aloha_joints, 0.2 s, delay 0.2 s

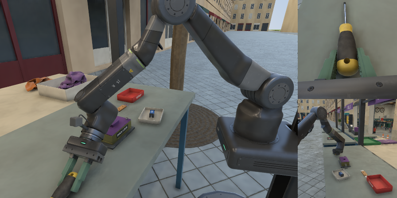R joints -19 61 68 74 49 66, 629 345 20, 13 81 -57, 99 -16 0, 32. Torso joints 478. Base. Camera 364 643 404, 16 -91 -38, -99 -17 0
[-0.327, 1.061, 1.185, 1.300, 0.852, 1.150, 0.29, 0.478, 0.000, 0.000, 0.000]

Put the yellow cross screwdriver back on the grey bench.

[-0.327, 1.069, 1.183, 1.295, 0.846, 1.148, 0.50, 0.478, 0.000, 0.000, 0.000]
